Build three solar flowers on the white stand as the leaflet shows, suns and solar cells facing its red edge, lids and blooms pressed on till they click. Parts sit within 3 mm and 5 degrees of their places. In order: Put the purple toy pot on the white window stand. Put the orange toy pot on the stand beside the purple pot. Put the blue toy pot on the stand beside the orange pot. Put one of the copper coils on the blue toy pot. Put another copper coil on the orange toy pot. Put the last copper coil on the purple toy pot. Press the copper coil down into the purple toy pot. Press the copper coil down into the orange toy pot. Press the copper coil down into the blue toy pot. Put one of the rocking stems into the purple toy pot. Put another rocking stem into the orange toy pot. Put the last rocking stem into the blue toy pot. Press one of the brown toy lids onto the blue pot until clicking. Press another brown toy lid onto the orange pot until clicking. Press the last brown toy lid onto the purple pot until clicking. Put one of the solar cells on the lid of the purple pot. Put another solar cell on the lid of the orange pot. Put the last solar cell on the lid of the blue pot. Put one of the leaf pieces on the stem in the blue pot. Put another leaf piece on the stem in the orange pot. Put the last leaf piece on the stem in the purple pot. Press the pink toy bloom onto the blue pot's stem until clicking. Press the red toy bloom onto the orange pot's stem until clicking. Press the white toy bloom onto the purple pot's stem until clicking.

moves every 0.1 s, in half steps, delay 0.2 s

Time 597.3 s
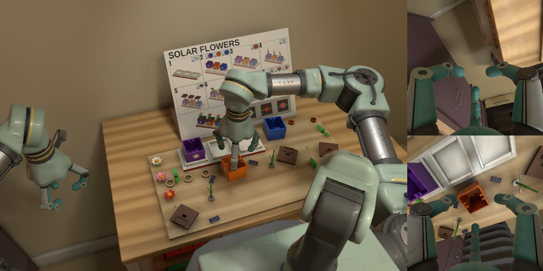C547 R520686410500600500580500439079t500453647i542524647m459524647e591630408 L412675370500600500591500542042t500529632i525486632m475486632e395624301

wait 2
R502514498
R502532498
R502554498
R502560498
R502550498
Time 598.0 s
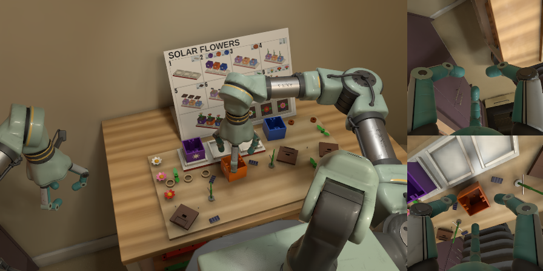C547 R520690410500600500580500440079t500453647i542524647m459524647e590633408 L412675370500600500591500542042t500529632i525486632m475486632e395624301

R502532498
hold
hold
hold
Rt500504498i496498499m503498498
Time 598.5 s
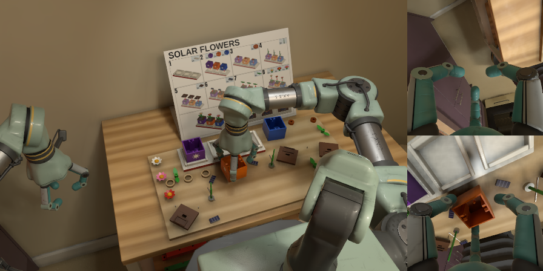C547 R520698409500600500580500440079t500453647i542524647m459524647e590638409 L412675370500600500591500542042t500529632i525486632m475486632e395624301

Rt500505497i496497498m504497497
Rt500505497i496497498m504497497
Rt500506494i494497494m505497494
Rt500505494m505497494
Rt500500501i496498494m500500501
Ri496498494
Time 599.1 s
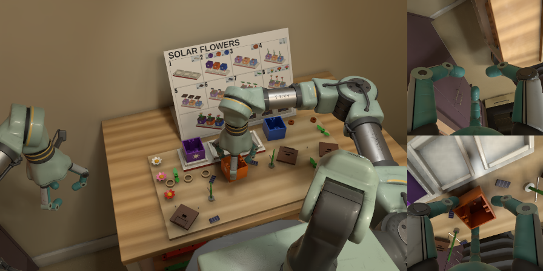C547 R520698409500600500580500440065t500460642i535520643m465521642e590638409 L412675370500600500591500542042t500529632i525486632m475486632e395624301

Ri496498494
Rt500500501i496497495
Ri496497496m501499500
Ri496497498
Ri496498499
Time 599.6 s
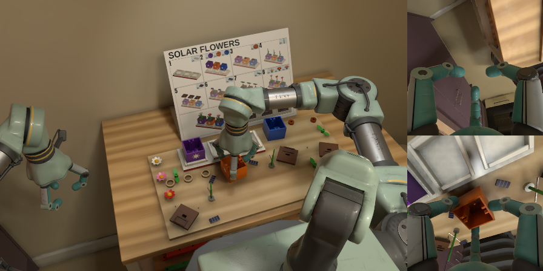C547 R520698409500600500580500440063t500458644i529517634m463522644e590638409 L412675370500600500591500542042t500529632i525486632m475486632e395624301

Rt500502500i499500500m503498500
Rt500507499i496498498m509494498
Rt500512498i492495496m515491496
Rt500513497i490494495m516490495
hold
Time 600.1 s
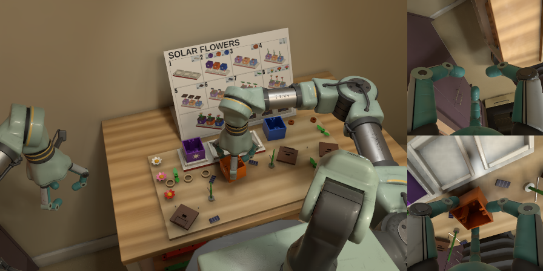C547 R520698409500600500580500440057t500460644i525514632m466521644e590638409 L412675370500600500591500542042t500529632i525486632m475486632e395624301

hold
R502490502500496500500
R501478504500490500500
R496462513500472498500
R492454522497454496500
R485456533495430495500
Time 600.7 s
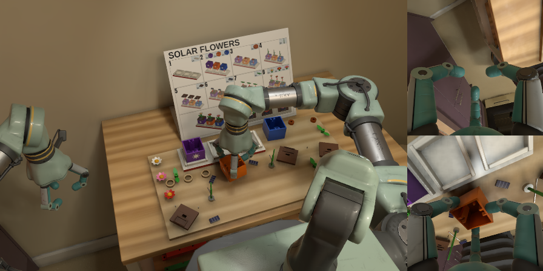C547 R520696410500600500582500442056t500461644i524514632m466521644e590635409 L412675370500600500591500542042t500529632i525486632m475486632e395624301

R481464542493416493500
R479476546493406493500
R478482548491404495500
R480488548489402496500
R480490548489404496500
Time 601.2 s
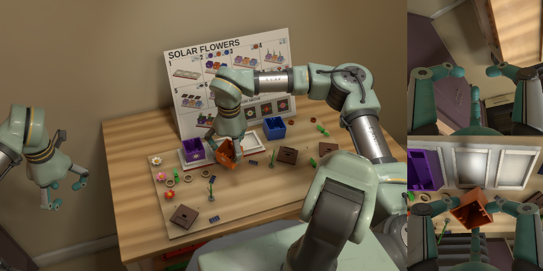C547 R516689418506600497600494495056t500461644i524514632m466521644e581625407 L412675370500600500591500542042t500529632i525486632m475486632e395624301

R481496546488406498500
R481500544488412498500i492496497m514490495
R486504535490430500500
R490506524494450499500
R498504511496472501500
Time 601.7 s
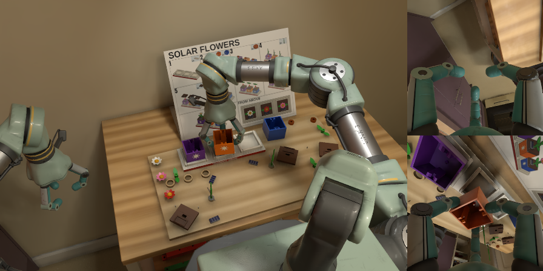C547 R512688428511599494583494555056t500461644i524514632m466521644e571622405 L412675370500600500591500542042t500529632i525486632m475486632e395624301

hold
R504498499500496500500
hold
hold
hold
